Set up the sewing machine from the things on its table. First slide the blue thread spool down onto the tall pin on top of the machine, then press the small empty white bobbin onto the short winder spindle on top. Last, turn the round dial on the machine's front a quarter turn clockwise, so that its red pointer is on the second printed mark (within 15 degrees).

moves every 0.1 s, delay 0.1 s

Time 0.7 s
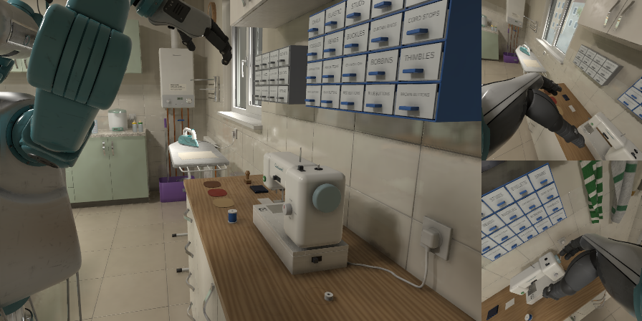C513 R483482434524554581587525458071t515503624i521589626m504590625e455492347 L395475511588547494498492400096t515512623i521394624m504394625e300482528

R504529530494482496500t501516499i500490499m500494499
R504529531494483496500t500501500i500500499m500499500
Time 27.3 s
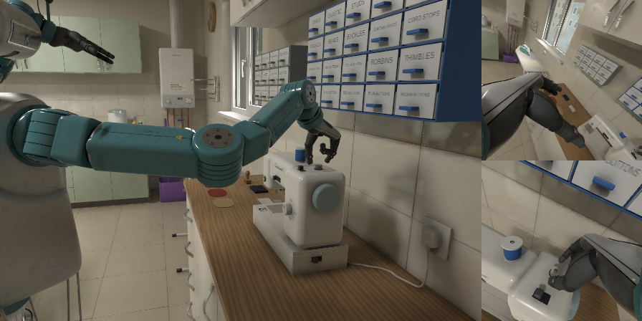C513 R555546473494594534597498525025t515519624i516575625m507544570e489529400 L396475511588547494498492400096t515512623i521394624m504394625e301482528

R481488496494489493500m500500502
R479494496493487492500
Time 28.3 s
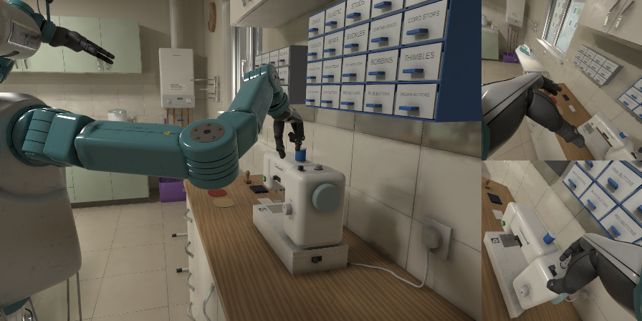C513 R532540468512599510571484569031t515515624i515578625m507544574e487526384 L395475511588547494498491400096t515512623i521394624m504394625e301482528

R480505497493486492500
R482507497493485492500
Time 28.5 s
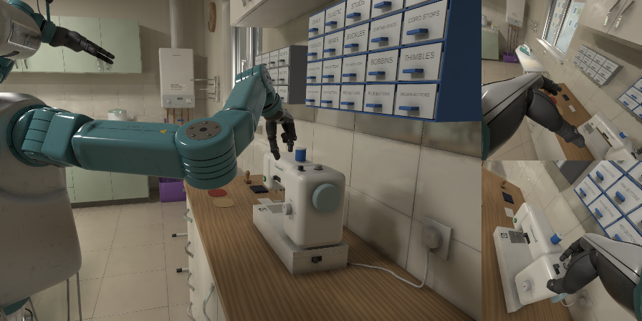C513 R528541467517598507562484577031t515515624i515578625m507544574e486525380 L395475511588547494498492400096t515512623i521394624m504394625e301482528

R484508497493485491500
R485509497492486491500
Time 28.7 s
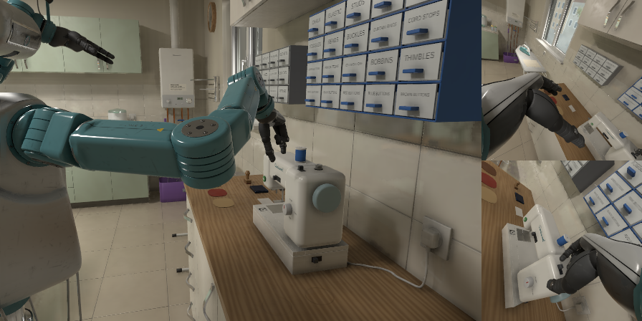C513 R524542466523597504552485584031t515515624i515578625m507544574e485524378 L395475511588547494498491400096t515512623i521394624m504394625e301482528

R487510498492487490500
R489512498492489489500
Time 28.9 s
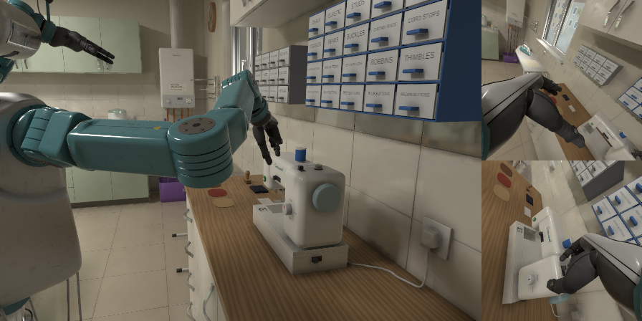C513 R521544466530595501541486590031t515515624i515578625m507544574e484523376 L395475511588547494498492400096t515512623i521394624m504394625e301482528

R491513499492490487500
R492513499492491486500
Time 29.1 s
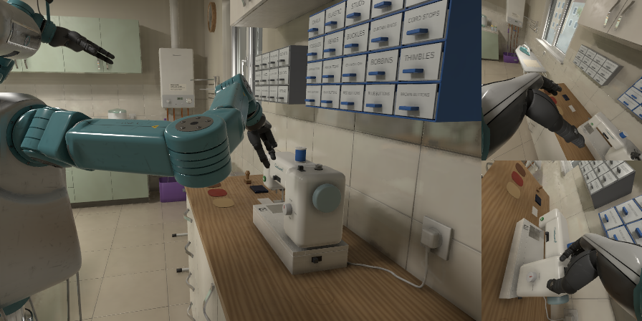C513 R519546465538593498532489594031t515515624i515578625m507544574e484522374 L395475511588547494498491400096t515512623i521394624m504394625e301482528

R493514499492491487500
R493515499492491487500
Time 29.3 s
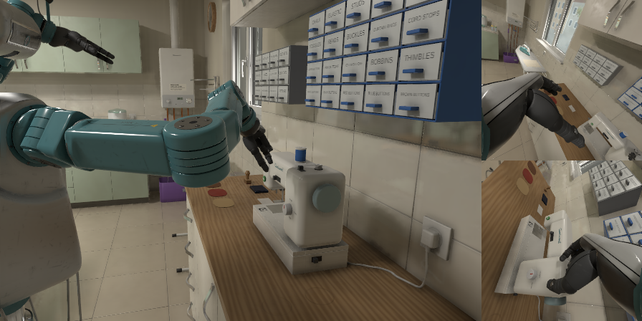C513 R518549465548588496525491596031t515515624i515578625m507544574e483522373 L395475511588547494498492400096t515512623i521394624m504394625e301482528

R495516499492491486500
R496518500492491486500
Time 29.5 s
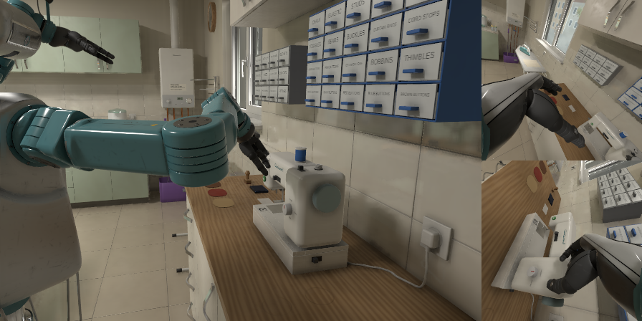C513 R516552464556583494518495598031t515515624i515578625m507544574e483522372 L395475511588547494498492400096t515512623i521394624m504394625e301482528

R497519500492491486500
R498520500492491486500
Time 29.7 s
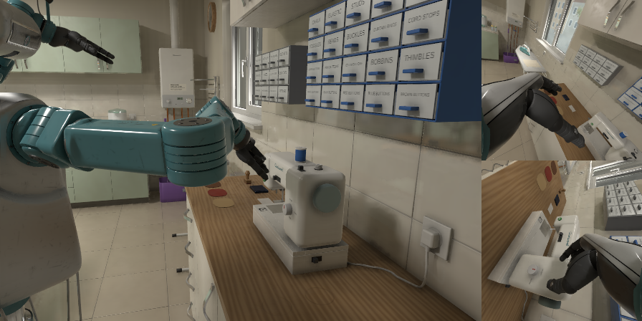C513 R516555464565576493511500599031t515515624i515578625m507544574e483522372 L395475511588547494498492400096t515512623i521394624m504394625e301482528

R499520500492491486500
R499521500491491487500
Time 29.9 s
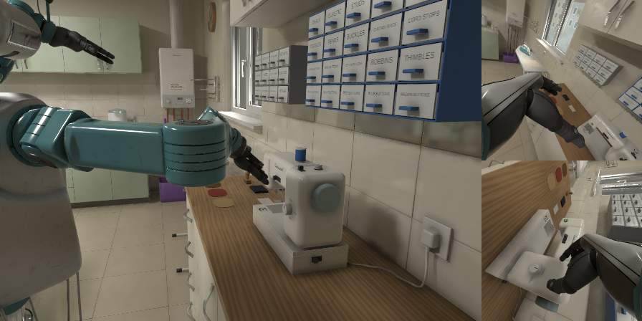C513 R516559464573568494504505600031t515515624i515578625m507544574e483523372 L395475511588547494498492400096t515512623i521394624m504394625e301482528

R500522500491491487500
R500522500492491486500
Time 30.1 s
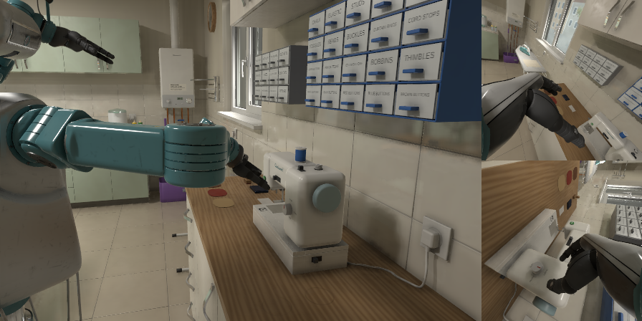C513 R516563464580560495498512599031t515515624i515578625m507544574e483524372 L395475511588547494498492400096t515512623i521394624m504394625e301482528

R500521499492490486500
R500521499492490486500
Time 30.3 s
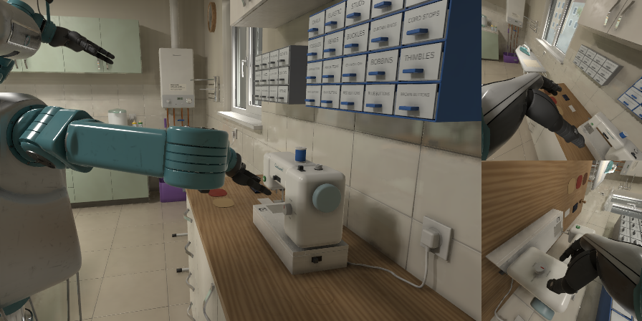C513 R516568465586551497493518598031t515515624i515578625m507544574e483525372 L395475511588547494498492400096t515512623i521394624m504394625e301482528

R500521499492491486500
R501521500492491486500
